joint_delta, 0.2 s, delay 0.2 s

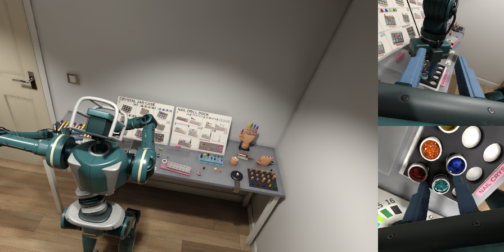R joints 101 -7 -119 86 -76 62 -49, 388 88 31, 0 0 -100, -70 -71 0, 35. L joints 33 98 -67 119 14 56 50, 329 242 187, 26 -97 0, -97 -26 1, 44. Torso joints 334. Base. Camera -843 -384 1369, 78 -2 -63, 10 -98 16

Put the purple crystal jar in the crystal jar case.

R533573510554507514473501 L500500500500500499500500 B500500500
